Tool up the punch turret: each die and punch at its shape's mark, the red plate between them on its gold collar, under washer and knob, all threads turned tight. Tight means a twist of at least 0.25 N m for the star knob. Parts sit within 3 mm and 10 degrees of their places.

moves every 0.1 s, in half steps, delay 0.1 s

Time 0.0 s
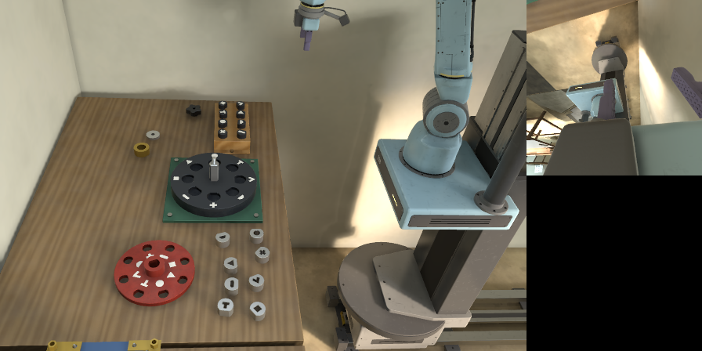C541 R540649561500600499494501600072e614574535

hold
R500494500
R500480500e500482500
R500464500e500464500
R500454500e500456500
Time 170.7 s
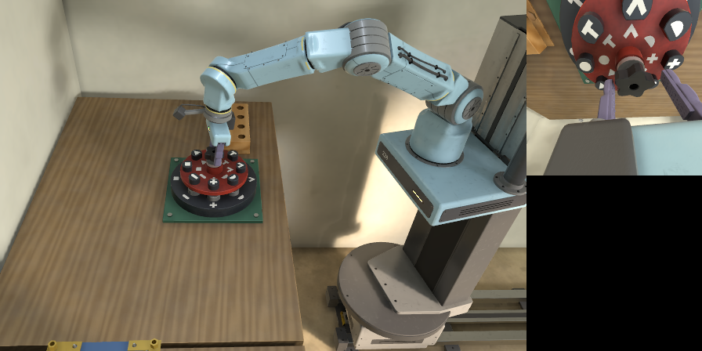C541 R481690492490599497524500403059e561609482

R494500506500482498500
R488502506500458498500
R484502499500430498500
R482500491500412498500
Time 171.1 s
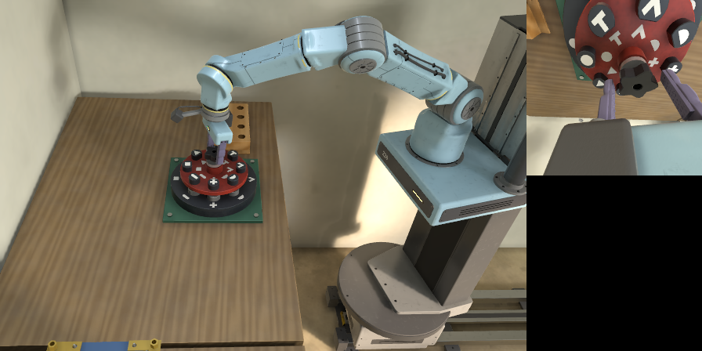C541 R478690493492600494553499416059e558609487

R481500485500404498500
R485502480500402498500
R489502478502402498500
R493500476502402500500
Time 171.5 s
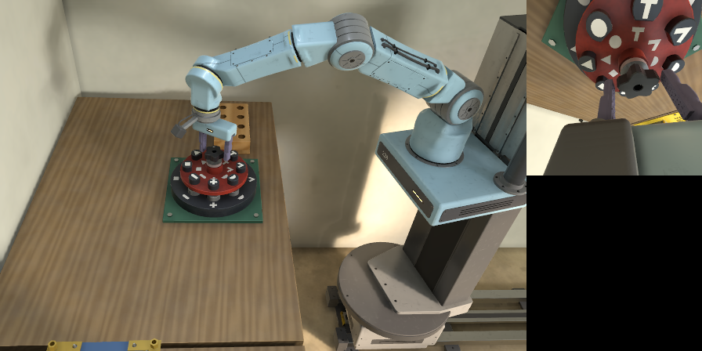C541 R475690489498600492596499473059e554613495

R497500476500400500500
R503500476502402500500
R507500476502402500500
R511500478502402500500
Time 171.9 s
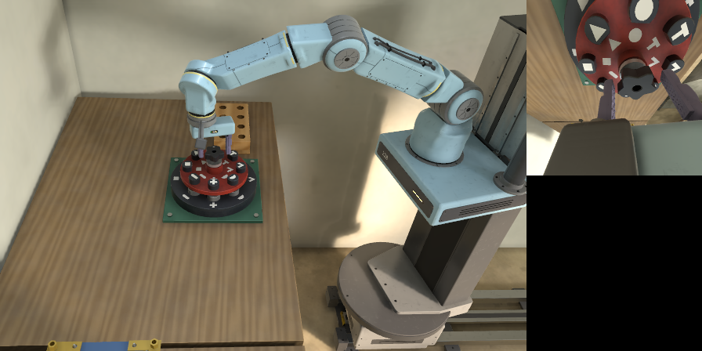C541 R476690484503600493589500545059e552615497

R513500482500400500500
R518500485500402502500
R522500487500404502500
R524500491502404502500
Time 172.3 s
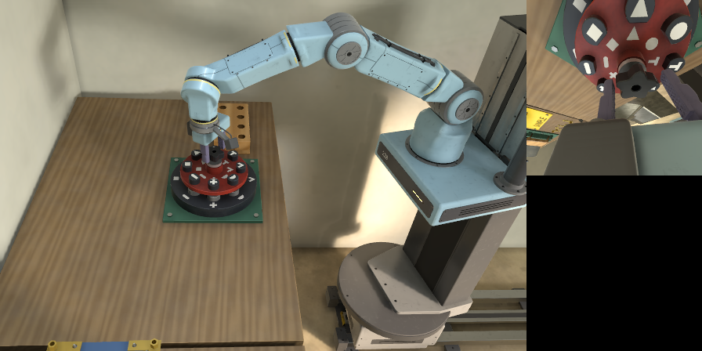C541 R479690481505600497535501594059e552612499

R524500495500402502500
R524500501500402502500
R524498505500402502500
R522500507498402500500
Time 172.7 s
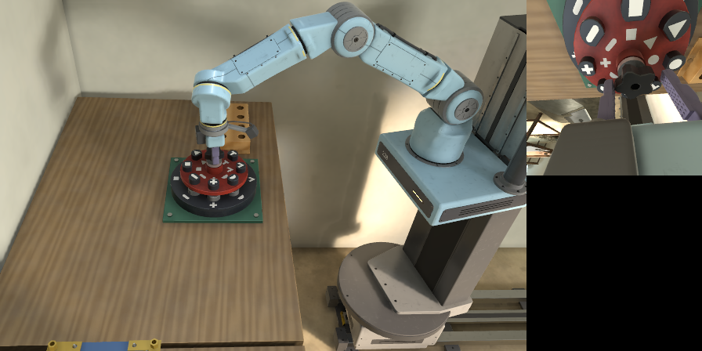C541 R485690481504600501462501592059e555606502

R518500513498402500500
R517500517498402502500
R515498518498402502500
R511500522498402500500
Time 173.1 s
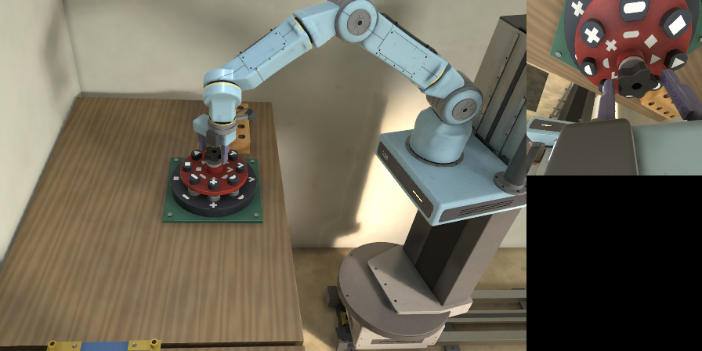C541 R488690484501600501409501542059e556602510

R505502524498404500500
R499500522498404500500
R495500520498406500500
R491500516498422498500
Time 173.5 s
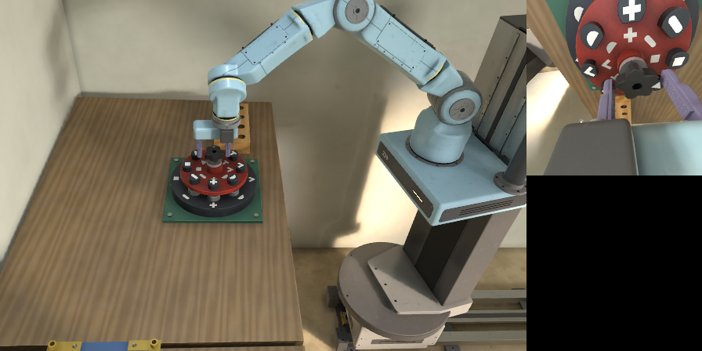C541 R488690489500600500404500470059e555602519

R486500508498448498500
R488502500498472500460
R496502498500490500460
R498500500500498500460
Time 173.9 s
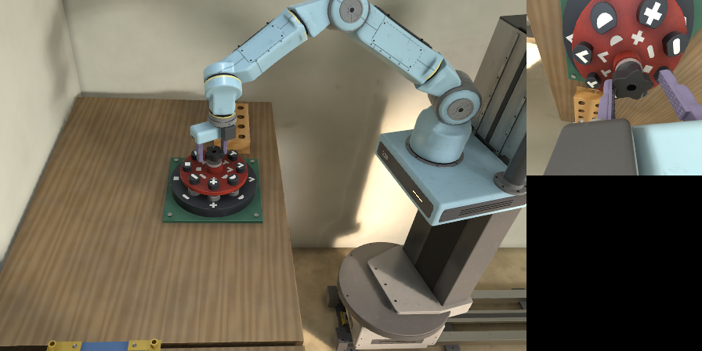C541 R487690490501600499415500447047e554604521

R498500500500500500460
R500500502500500500490
R500500502500500500490
R500500500500508500490
